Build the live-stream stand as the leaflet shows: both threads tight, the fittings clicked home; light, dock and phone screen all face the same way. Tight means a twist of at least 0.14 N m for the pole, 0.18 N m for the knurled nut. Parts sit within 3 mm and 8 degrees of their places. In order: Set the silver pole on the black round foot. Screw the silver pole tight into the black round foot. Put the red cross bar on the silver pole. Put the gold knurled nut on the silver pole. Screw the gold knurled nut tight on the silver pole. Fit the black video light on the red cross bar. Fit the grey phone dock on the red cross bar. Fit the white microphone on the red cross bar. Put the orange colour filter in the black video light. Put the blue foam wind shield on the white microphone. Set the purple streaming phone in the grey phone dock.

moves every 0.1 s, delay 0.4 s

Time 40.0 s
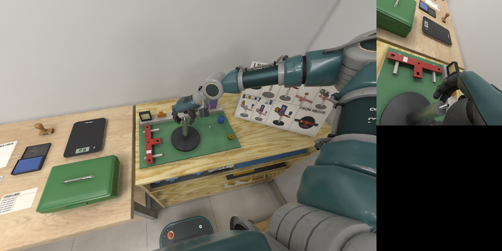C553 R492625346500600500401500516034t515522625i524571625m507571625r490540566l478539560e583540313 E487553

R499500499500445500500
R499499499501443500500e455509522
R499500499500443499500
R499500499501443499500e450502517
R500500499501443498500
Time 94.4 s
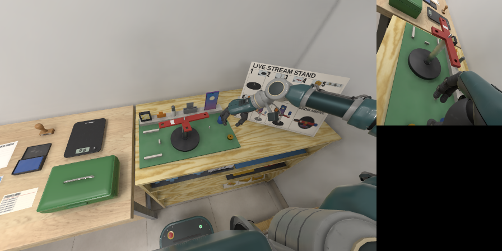C553 R546632348497600500402497518038t515520624i524573626m506574625r490540566l479539560e613558280 E487553

hold
R499500499
R499499499500500500500
hold
R499500499
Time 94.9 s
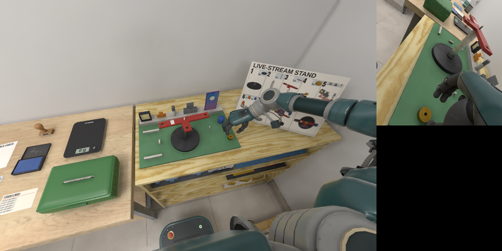C553 R551647348497600500400497495040t515519624i524574626m506574626r490540566l479539560e608560289 E487553

R500510499
R500521499
R500525499
R499521499
R499512499
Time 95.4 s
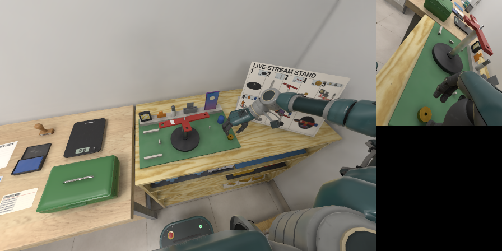C553 R551648348497600500400497495040t515519624i524574626m506574626r490540566l479539560e608560289 E487553

hold
R499499498
R499499498
Rt500503500i500497500m500498500
Rt500508500i500491500m500492500
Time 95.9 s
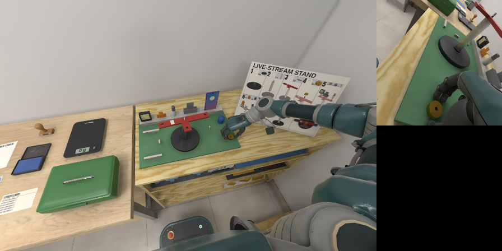C553 R551658348497600500400497495040t515519624i524574626m506574626r490540566l479539560e606564292 E487553

Rt500513500i500488500m500488500
Rt501505499i499497499m500498499
Rt501509498i499496498m500497498r500500498l500500498
Rt502514496i499494498m500496498r500500497l501500497
R499498499t501513497i499492498m500494498r500500497
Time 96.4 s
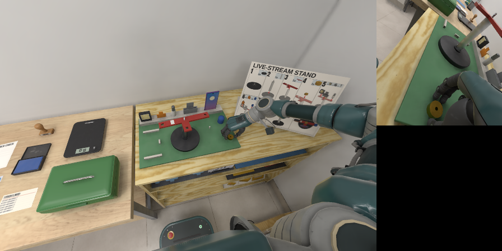C553 R551658348497600500400497495029t515524624i524568626m506569626r490540566l479539560e606564292 E487553

R498488498i499492498r500500497l501501497
R497474498t501512497i499491498m500494498r500500497
R491461496r500500497l500500498
R483454494r500500497l500500498
R474453493
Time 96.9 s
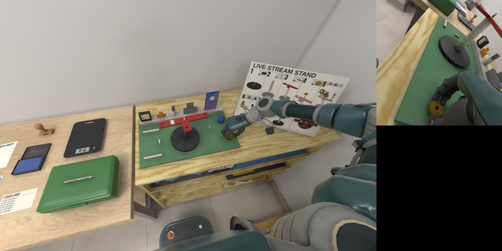C553 R551657348497600500400497495022t515529624i524566625m506566625r490540563l479539557e606564292 E487553

R467455492r500501497l500501498
R462459491
R459462491
R456466491r499501499l500501499e491487513
R453469492
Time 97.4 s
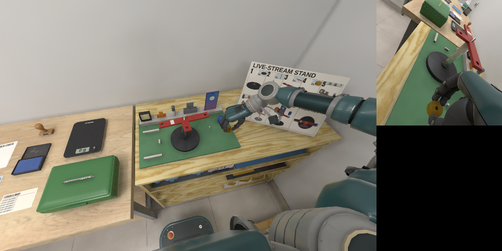C553 R542636346497600500400497495022t515529624i524565625m507565624r490540559l479540553e609559287 E487553

R451472494
R450475496r500502499
R449480500
R449485504e469486531
R456493508e469488528
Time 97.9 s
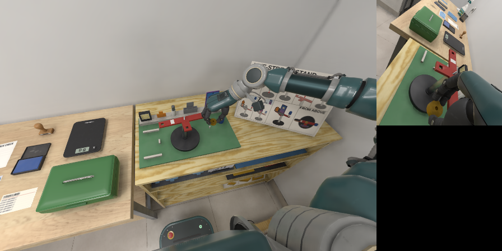C553 R520617342497600500400497494022t515529624i524565625m507565624r490542557l478542552e606553293 E487553

R467499511
R483502508
R494500503
hold
hold
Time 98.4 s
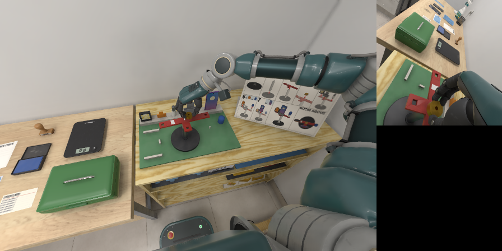C553 R496610344497600499400497494022t515529624i524565625m507565624r490543556l478542551e591546308 E487553

R500505499
R500510499
R500512499
R499509499
R499504499
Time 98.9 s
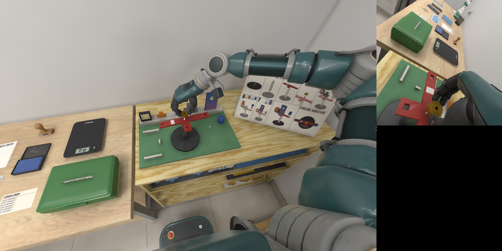C553 R493611346497600500400497494022t515529624i524565625m507565624r490543556l478542551e587546311 E487553

R499501498
hold
hold
R499503498
R499505498500502500500
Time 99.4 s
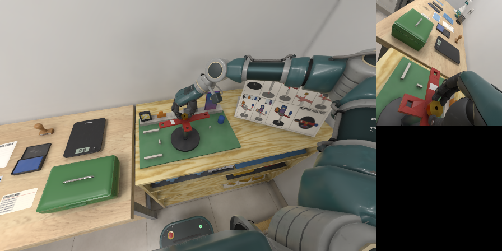C553 R493615346497600500400497494022t515529624i524565625m507565624r490543556l478542551e587548311 E487553

R499504498500512500500e502492497
R500501498500523500500e502479494
R500500498500528500500
R499500498500528500500
R499501498500528500500e499486497
R499501497500527499500e502502499
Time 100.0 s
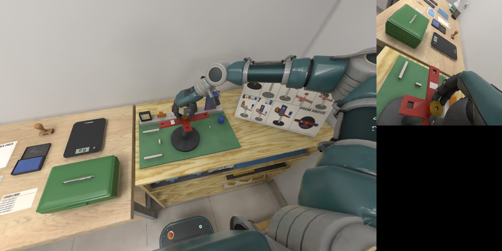C553 R493617346497600500400497506022t514529624i524565625m507565625r490543556l478542551e587547311 E487553

R499501497500527500500e506517500
R499501498500528500500e504526503
R499501498500537499500e497528509
R499501498500546499500t504513497i498493498m499494498l500500499
R499501498501552500500
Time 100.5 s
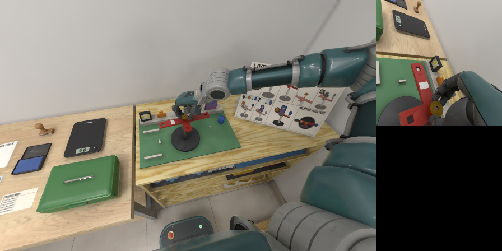C553 R493617346498600501415498553022t513529624i524565625m507566625r490543556l478542551e588538309 E487553

R498500498501555500500e458502527
R498500499500556499500
R498500499500557499500
R499501499500557499500e446503521
R499501499500556499500e445484514
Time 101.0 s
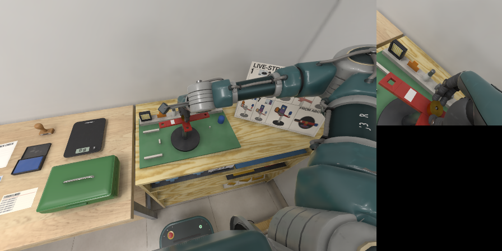C553 R493617346499600502476498597022t515529624i524566626m506565625r490543556l478542551e582548315 E487553

R499500499499556499500e445469507
R499500499499555499500e449467501
R499499499500538499500e466478499
R500499499500517499500
hold
